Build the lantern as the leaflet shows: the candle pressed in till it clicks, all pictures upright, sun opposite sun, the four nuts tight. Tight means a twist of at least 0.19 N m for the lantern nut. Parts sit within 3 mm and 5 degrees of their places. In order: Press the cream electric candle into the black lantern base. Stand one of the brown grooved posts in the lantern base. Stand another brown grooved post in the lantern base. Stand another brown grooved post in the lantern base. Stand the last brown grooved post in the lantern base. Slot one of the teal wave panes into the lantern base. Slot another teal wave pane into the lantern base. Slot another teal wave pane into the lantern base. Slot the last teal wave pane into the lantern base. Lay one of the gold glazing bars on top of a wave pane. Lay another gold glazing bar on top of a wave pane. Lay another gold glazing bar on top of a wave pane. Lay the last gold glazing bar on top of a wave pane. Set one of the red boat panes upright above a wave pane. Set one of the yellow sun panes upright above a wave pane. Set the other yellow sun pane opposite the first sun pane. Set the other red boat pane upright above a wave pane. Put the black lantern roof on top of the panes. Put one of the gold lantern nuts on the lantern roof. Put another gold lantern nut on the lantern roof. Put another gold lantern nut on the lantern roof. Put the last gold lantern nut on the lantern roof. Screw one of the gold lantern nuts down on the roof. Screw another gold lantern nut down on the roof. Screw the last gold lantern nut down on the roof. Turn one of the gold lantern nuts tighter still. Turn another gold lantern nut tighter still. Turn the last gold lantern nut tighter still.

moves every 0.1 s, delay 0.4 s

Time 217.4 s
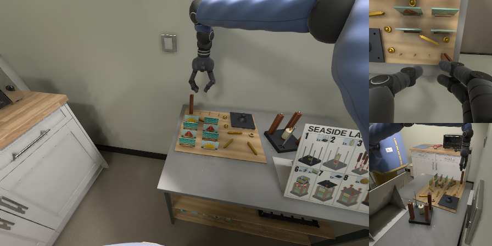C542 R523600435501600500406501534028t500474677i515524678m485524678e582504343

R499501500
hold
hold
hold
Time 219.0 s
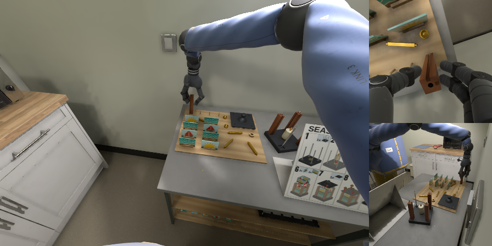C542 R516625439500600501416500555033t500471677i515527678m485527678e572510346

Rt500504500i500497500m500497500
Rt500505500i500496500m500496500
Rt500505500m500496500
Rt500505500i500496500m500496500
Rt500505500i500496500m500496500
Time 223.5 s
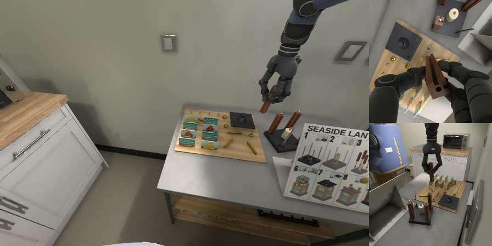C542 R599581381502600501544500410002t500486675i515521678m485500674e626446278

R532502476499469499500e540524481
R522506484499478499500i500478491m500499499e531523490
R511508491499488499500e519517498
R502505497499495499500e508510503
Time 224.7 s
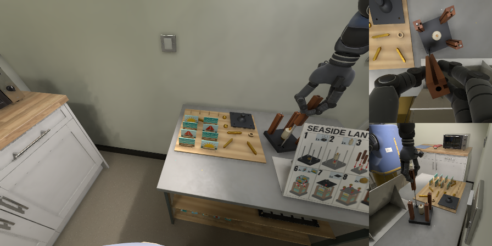C542 R625582362503600500596497473002t500486675i515521678m485500674e652458262

R498505499e510513505
R498504499e511515504
R499503499e510514504
Re506509503
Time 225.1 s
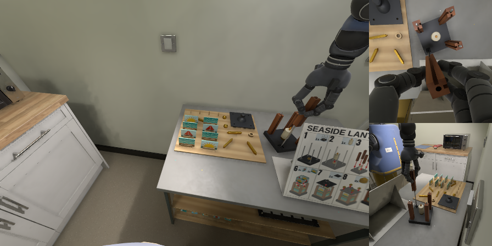C542 R624585362507600501596493473002t500486675i515521678m485500674e655461263

hold
hold
hold
R499504499i500477490m500500501e505509504
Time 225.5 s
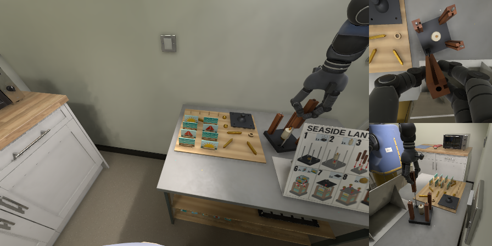C542 R624587362507600502596493473002t500486675i515521678m485500674e658466264

R498509499e510516506
R498513500e513522508
R498516500500500499500e511520508
R499524499e509518510
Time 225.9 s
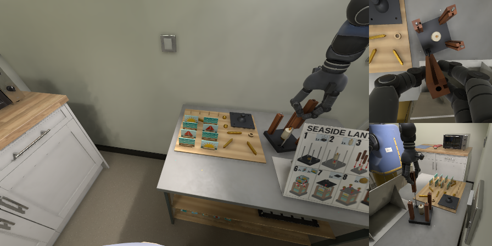C542 R624586362507600502596493473002t500486675i515521678m485500674e659467265

R498532498e510521511
R498538499e518535513
R499542499e518539513
R500541499e513531512
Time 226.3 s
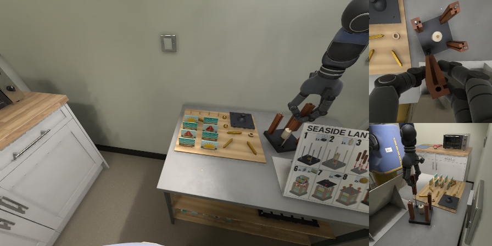C542 R624595362508600501596493473002t500486675i515521678m485500675e662474268

R498537499
R498526499
R498517499t500514494m500499499e509521504
R499510499e511521501
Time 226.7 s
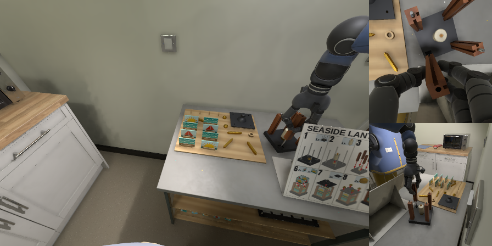C542 R624610362508600501596493473002t500486675i515521678m485500675e668486274

R499508499e510519500
R499504499
Ri500479491
R499503499500500500500
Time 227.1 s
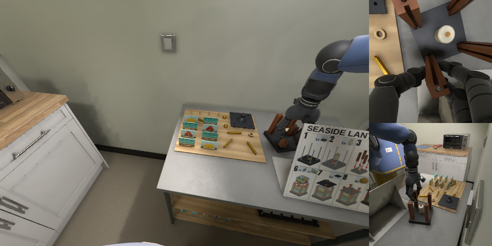C542 R624621362508600501596492473002t500486675i515521678m485500675e671494276

hold
Ri500477491
R499500499500499500500
R499499499501499500500
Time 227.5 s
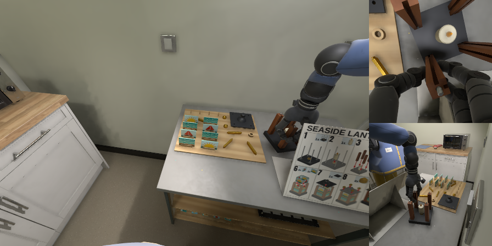C542 R624622362508600502596493473002t500486675i515521677m485500674e672496276

R499499500
R499499501
R499499502
hold
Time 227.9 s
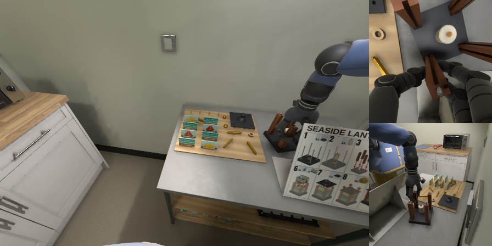C542 R624622362508600503596493473002t500486675i515521677m485500674e672496276

hold
hold
R499499500
R499500499
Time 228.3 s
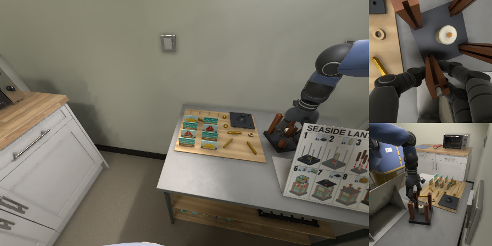C542 R624622363508600503596493473002t500486676i515521677m485500674e672496276

R499502498
R498502498
R498501499
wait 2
Rt500507497i500488496
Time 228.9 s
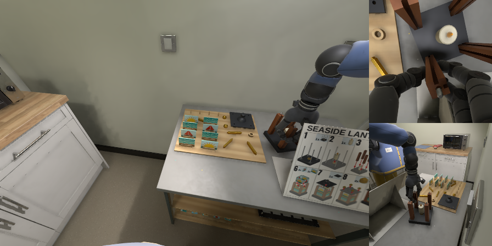C542 R624623362508600503596493473002t500486676i515521677m485500674e672497276

Rt500501500i500499500m500499500
Rt500498500i500501500m500502500
Rt500497500i500502500m500503500
Rt500496499i500503499m500505500
Rt500492500i500508500m500515502
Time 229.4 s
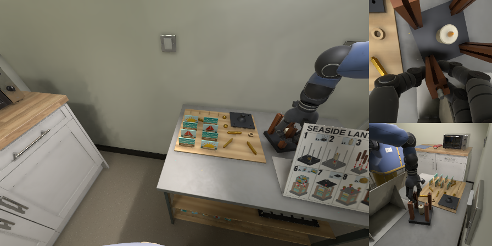C542 R624623362508600503596493473003t500485676i515522678m485500674e672497276

Rt500492501m500519503
R499498499i500504501m500517503
Ri500499501
Ri500495500m500505501
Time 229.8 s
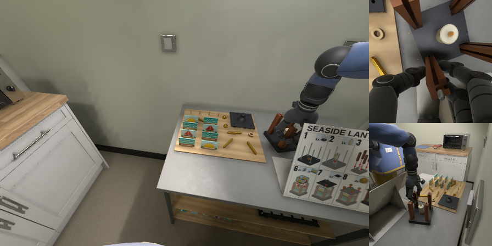C542 R624623362508600503596493473010t500482675i515525677m485504674e672497276

R499495500t500499500i500494500
R499490500i500496500m500502500
R499480500
R499468499m500501500
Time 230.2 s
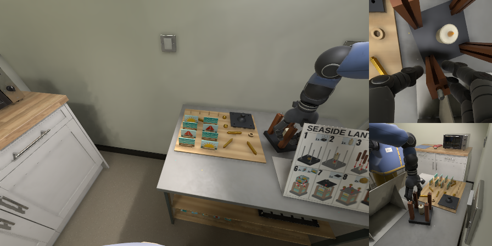C542 R624623362508600503596493473028t500475676i515529678m485522678e672497276

R498457499e495480490
R498451500e493477489
R492454502500503500500e492479493
R482464503500508500500
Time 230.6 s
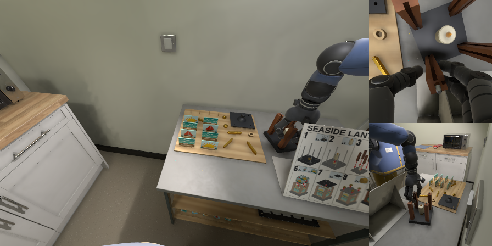C542 R624618362508600503596493473028t500474677i515525678m485524678e672493273

R467477506500515501500
R452488509501523502500
R443497511501527502500e478498534
R439503511501529502500e471492536
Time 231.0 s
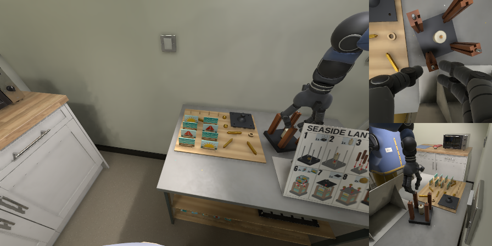C542 R622600363508600504595494470028t500474676i515525678m485524678e668484270

R437508511501529502500e466489537
R438512510501529502500e470498537
R440514511501529503500e474509538
R441516511501529503500e475516539
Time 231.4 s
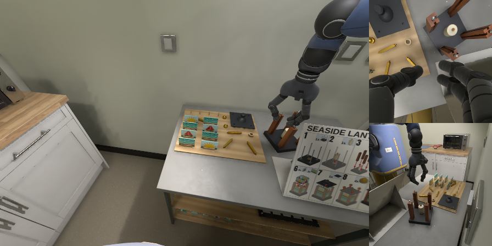C542 R602596367507600503581496441028t500474676i515525678m485524678e658481283

R441518511501529503500e474518540
R440520510501528502500e473521540
R441522510501528502500e471523540
R444525510501527502500e471526538
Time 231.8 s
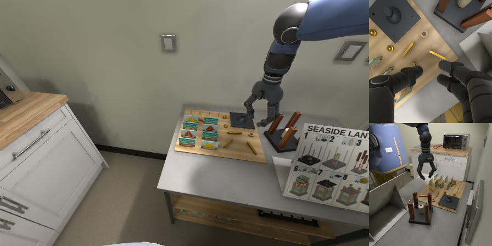C542 R574602372504600501544499410028t500474676i515525678m485524678e645481300

R450526509501524502500e475526533
R459526506500519502500e478526528
R471522504500514502500
R484516502501508501500
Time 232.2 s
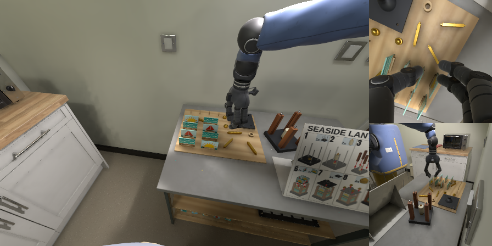C542 R553611376502600501510500400028t500474676i515525678m485524678e632490317

R493510500
hold
hold
hold
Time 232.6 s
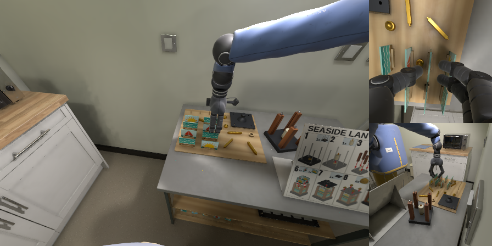C542 R538621379501600500484500401028t500474676i515525678m485524678e625498325

R499503500t500505500i500495500m500496500
R500507500
R500513500t500505500i500494500m500496500
R499516500t500501500i500499500m500499500
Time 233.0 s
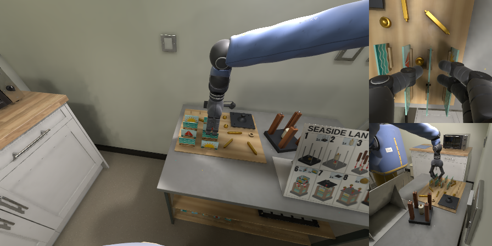C542 R537623379500600501483501401028t500474676i515525678m485524678e624499326

R499514499t500505498i500496498m500497499
R499509499t500502500i500498500m500497500
Rt500503499i500496499m500498499
Rt500507497i500493498m500494498
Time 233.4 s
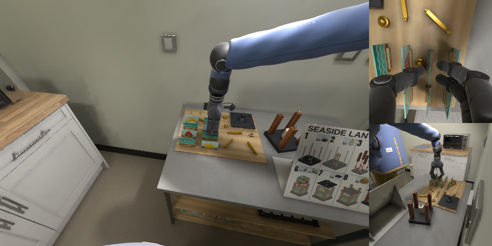C542 R537628379500600501483501401018t500479676i515519678m485520678e624502328

Rt500499501i500501501m500499501
Rt500501500i500499500m500499500
Rt500496502i500504501m500502501
Rm500501501
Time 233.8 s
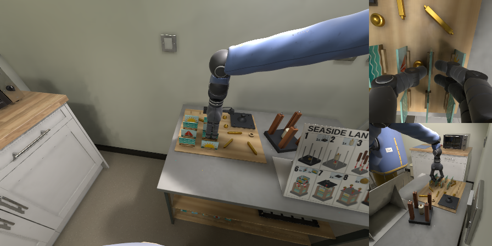C542 R537631379500600501483501401010t500484675i515515677m485517677e624504328

hold
Rt500504501i500496501m500497501
Ri500496500m500495500
Rt500505500i500495500m500494500
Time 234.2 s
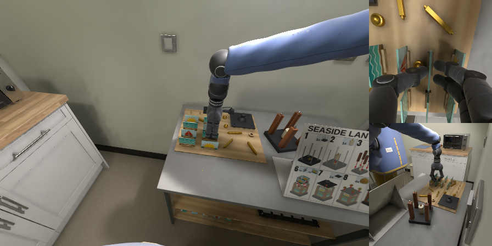C542 R537631379500600501483501401011t500483676i515516677m485517677e625504328

Rt500506500i500494500m500494500
Rt500505500m500494500
Rt500500499i500498500m500499500
Rt500505497i500496498m500495498
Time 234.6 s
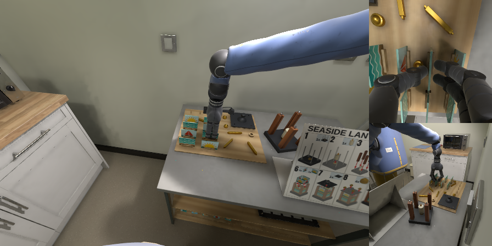C542 R537631379500600501483501401006t500485677i515514678m485514678e625504328

Rt500511495i500493496m500492496
R499498500t500515493i500491495m500489495
R499492500t500514494i500491496
R500484500500500501500i500490496
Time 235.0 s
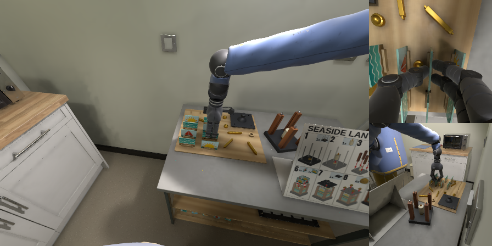C542 R537630379500600501483501401001t500487677i515511678m485511679e625504328

R502473499e504485491
R508464500499499500500e506478487
R521456502499498499500e512474480
R535454504499497500500e521475473
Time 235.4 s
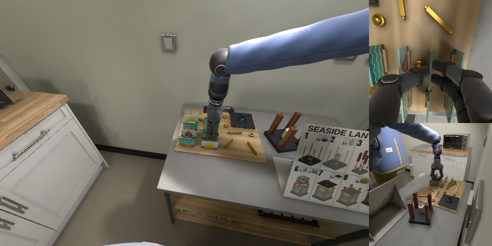C542 R538628379500600501483501401000t500489676i515510678m485510678e625503327

R545456505499496500500
R552460505499495499500
R555465506499495499500
R557469506499495499500e524485470
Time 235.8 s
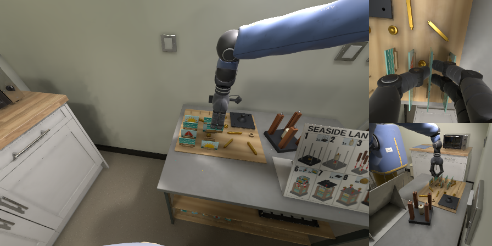C542 R549609380499600500487500401000t500489676i515510678m485510678e631492319

R558472506499494499500e521487472
R559475506499494499500e516485473
R561479506499495499500e509478473
R562481506499495499500e507480475
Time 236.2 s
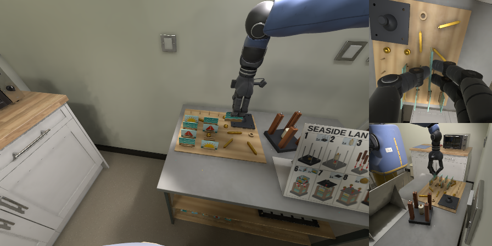C542 R569596382499600499493499400000t500489676i515510678m485510678e642484305

R562483506499494499500e509489480
R563487507499494499500e511497485
R564492507499494499500e510501489
R562498506499494499500e509504493
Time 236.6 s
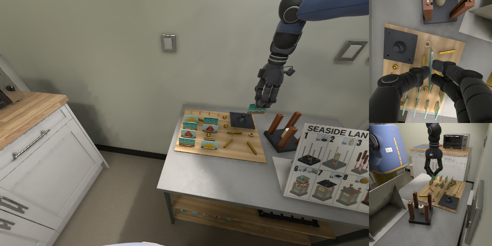C542 R595588385500600498501498400000t500489676i515510678m485510678e647476293

R553507505500495499500e508507497
R540513504500497498500e507510501
R522515502500498498500
R508513500
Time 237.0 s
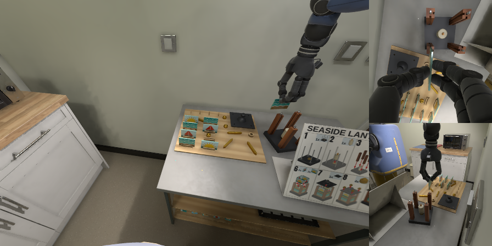C542 R625585388499600496511496401000t500489676i515510678m485510678e651476287

R500507499
R499501499
hold
hold
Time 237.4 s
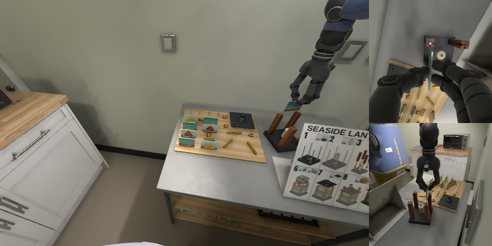C542 R634590389500600496514495401000t500489676i515510678m485510678e654479287

R499501500500499503500
R500504500500498505500
R501505499500499504500
R499504499500500502500
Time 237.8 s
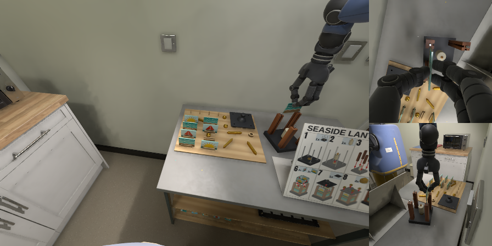C542 R634591389501600496514496401000t500489676i515510678m485510678e654479287

R499501500500500501500
R501500500
R501501500500500499500
R498502499501500497500
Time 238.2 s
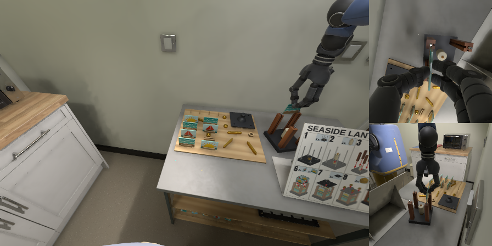C542 R635593389496600496515496401000t500489676i515510678m485510678e656482286

R496502499501500496500
R496501499501500496500
R497500499
hold
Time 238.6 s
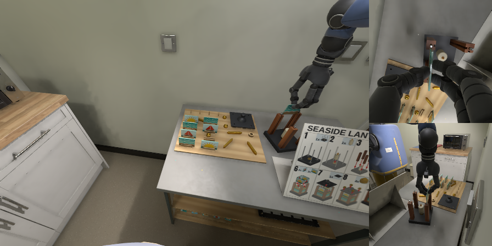C542 R635594389497600496515496401000t500489676i515511678m485510678e656482287

hold
R498503499499500500500
R498510499499500501500
R498521500498500501500
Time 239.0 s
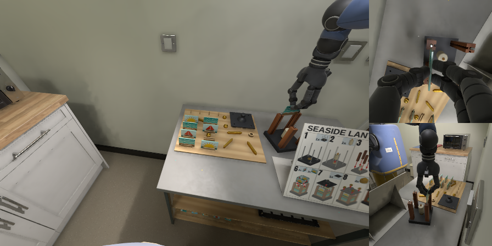C542 R634595389500600497515497401000t500489676i515511678m485510678e656482287

R499530500496500500500
R499535500495500499500e493518524
R498535500495500499500e492518523
R498535500496500499500e493520522
R498534499496500499500
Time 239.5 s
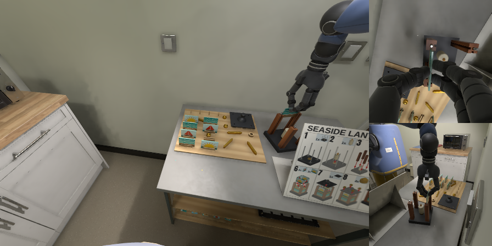C542 R634604389499600493515493401000t500489676i515511678m485510678e656486292

R499527499497500499500
R499520499498499499500
R499512500
R499507499
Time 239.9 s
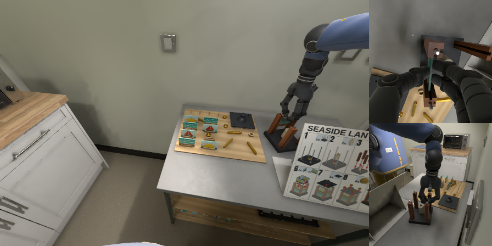C542 R634619389500599486515486402000t500489676i515511678m485510678e653493300

R499503499
hold
Rt500512495m500489495
hold
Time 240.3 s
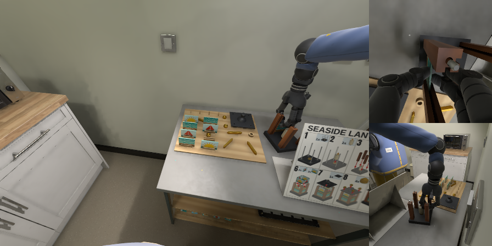C542 R634626389501599484516484403000t500489676i515511678m485510678e652497303

Rt500509496i500492497m500491496
Rt500503499i500497499m500497499
Rt500499500i500501500m500501500
Rt500498500i500502500m500502500
Rt500497500i500503500m500503500
Rt500497500i500503500m500503500
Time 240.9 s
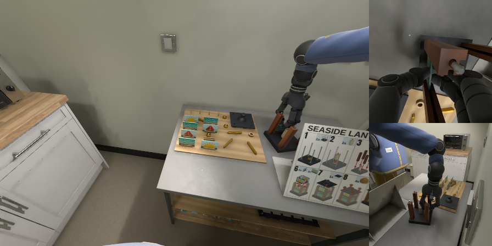C542 R634626390501599484516484403001t500488676i515512678m485511679e652497303

hold
Ri500501500m500502500
R499497499
R499492499t500499500
R499486499500501500500
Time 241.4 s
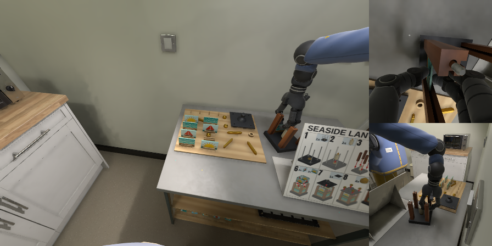C542 R634626389501599484516484403007t500485676i515515678m485514679e652497303

R499474499501501500500
R499464499503500501500
R499453499506500501500
R499448498508500501500e508476474
